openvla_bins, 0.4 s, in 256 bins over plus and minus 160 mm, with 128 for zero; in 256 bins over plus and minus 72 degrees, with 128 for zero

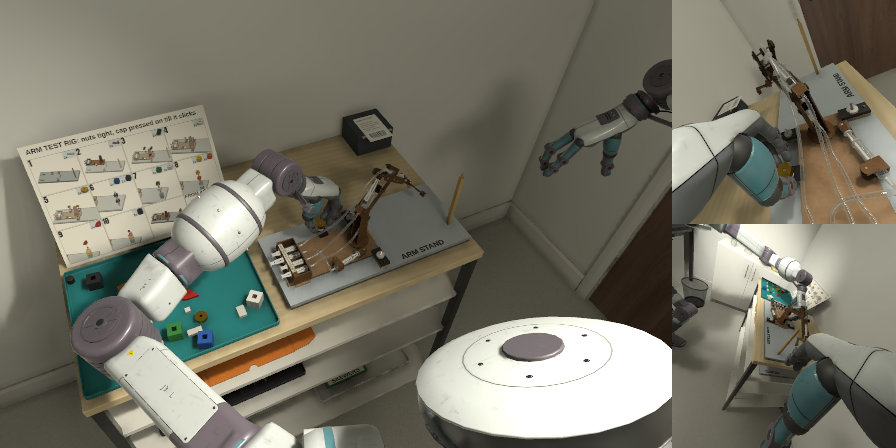R 576 -131 1209, -4 67 75, -100 -2 -4, 119, tips 21 -14 152, 30 130 154, 6 130 155. L -38 -7 1285, -4 67 74, -70 51 -50, 25, tips 23 -33 153, 33 -78 154, 9 -80 154. Base. Camera 1015, 4 -67 -75

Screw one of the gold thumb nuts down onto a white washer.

128 128 128 128 128 128 255 128 128 128 128 128 128 128 128 128 128 128 128 130 90 85 53 127 129 128 128 125 129 128 128 128 128 128 128
